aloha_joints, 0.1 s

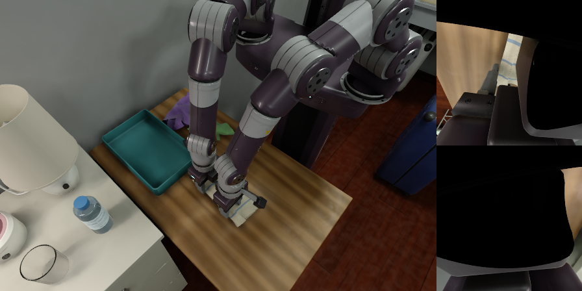R joints -21 63 14 88 0 15 -69, 439 -41 36, -1 0 -100, 100 0 -1, 43. L joints -18 44 55 55 -1 25 -72, 448 68 35, -1 1 -100, -100 0 1, 45. Torso joints 815. Base. Camera 706 275 790, -43 -42 -80, -68 73 -2
[-0.306, 0.776, 0.968, 0.964, -0.010, 0.444, -1.257, 0.48, -0.372, 1.099, 0.245, 1.539, 0.005, 0.265, -1.208, 0.45, 0.815, 0.000, 0.000, 0.000]

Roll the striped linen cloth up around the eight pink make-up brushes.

[-0.303, 0.790, 0.959, 0.952, -0.010, 0.450, -1.260, 0.48, -0.370, 1.107, 0.240, 1.527, 0.004, 0.273, -1.210, 0.45, 0.815, 0.000, 0.000, 0.000]
